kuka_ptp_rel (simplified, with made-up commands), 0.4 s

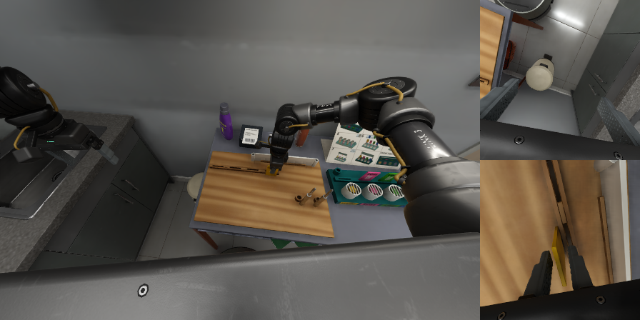R joints 85 22 -116 93 -63 -5 -97, 508 -189 74, -1 0 -100, 98 -22 -1, 23. L joints 136 56 -130 125 -76 19 150, 415 394 337, 0 0 -100, 4 100 0, 110. Torso joints 886. Base. Camera 123 -6 711, 57 -4 -82, -8 -100 0

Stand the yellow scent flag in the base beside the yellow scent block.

R: PTP_REL {A1 -0.07, A2 0.07, A3 -0.08, A4 -0.32, A5 0.11, A6 0.19, A7 -0.37}
R: GRIP(0.0)
L: PTP_REL {A1 -0.10, A2 -0.20, A3 0.04, A4 -0.11, A5 0.06, A6 0.04, A7 0.07}
